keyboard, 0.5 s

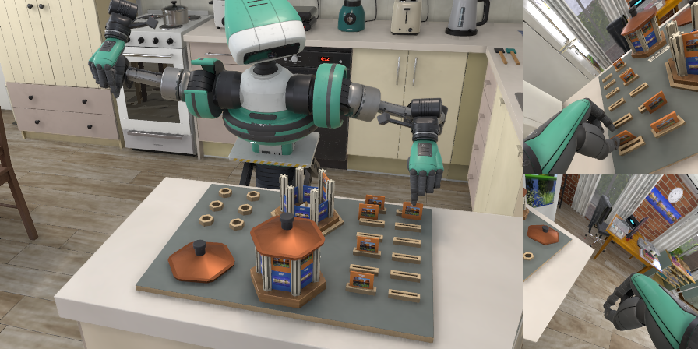R -403 431 1300, 0 100 0, -38 0 -92, 0, tips 13 41 123, 19 51 125, 6 44 68, -10 41 60, -21 40 55. L 351 640 1064, -2 100 -9, 21 9 97, 3, tips 15 -34 125, 16 -60 126, 6 -43 74, -10 -40 66, -22 -39 59. Base. Camera 718, -1 47 88, 100 3 0

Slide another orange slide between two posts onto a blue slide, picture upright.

L> a1 f11 k1 x3 thumb 1 -6 -1 index 1 7 -1
